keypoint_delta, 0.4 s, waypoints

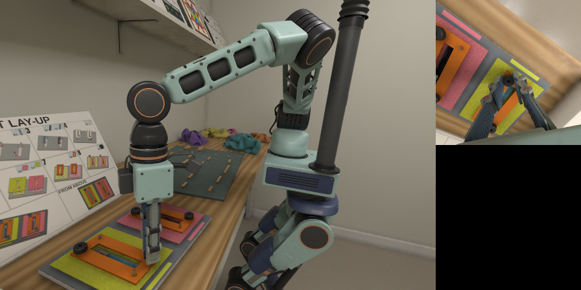R -112 305 365, 1 100 -1, 48 -1 -87, 23. Base. Camera 359, 2 24 97, 100 -6 0

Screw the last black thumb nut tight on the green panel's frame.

R499507503505498522495500487 B500500500
